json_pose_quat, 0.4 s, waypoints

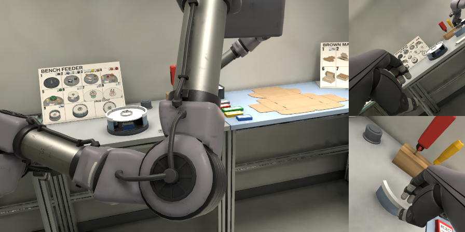R 281 -656 74, 0 1 -100, 49 -87 0, 19, tips 15 30 124, 22 64 125, 5 64 125, -11 40 66, -27 37 59. L 431 220 176, 25 -50 -83, -36 74 -56, 40, tips 15 -20 124, 23 -75 125, 5 -74 125, -11 -40 66, -27 -37 59. Base. Camera -47 716 503, 28 -90 -34, -96 -27 -6
{"right": {"position": [0.281, -0.656, 0.074], "rotation": [0.003, -0.967, -0.255, -0.001], "gripper": 0.019, "thumb": [0.015, 0.030, 0.124], "index": [0.022, 0.064, 0.125], "middle": [0.005, 0.064, 0.125], "ring": [-0.011, 0.040, 0.066], "little": [-0.027, 0.037, 0.059]}, "left": {"position": [0.431, 0.220, 0.176], "rotation": [0.066, -0.215, 0.932, -0.285], "gripper": 0.040, "thumb": [0.015, -0.020, 0.124], "index": [0.023, -0.075, 0.125], "middle": [0.005, -0.074, 0.125], "ring": [-0.011, -0.040, 0.066], "little": [-0.027, -0.037, 0.059]}, "base": [0.000, 0.000, 0.000]}

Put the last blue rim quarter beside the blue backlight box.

{"right": {"position": [0.281, -0.656, 0.071], "rotation": [0.001, -0.967, -0.255, -0.001], "gripper": 0.010, "thumb": [0.015, 0.032, 0.125], "index": [0.022, 0.062, 0.125], "middle": [0.005, 0.061, 0.125], "ring": [-0.011, 0.039, 0.066], "little": [-0.027, 0.038, 0.060]}, "left": {"position": [0.430, 0.220, 0.176], "thumb": [0.015, -0.019, 0.124], "ring": [-0.012, -0.040, 0.065], "little": [-0.027, -0.038, 0.059]}}
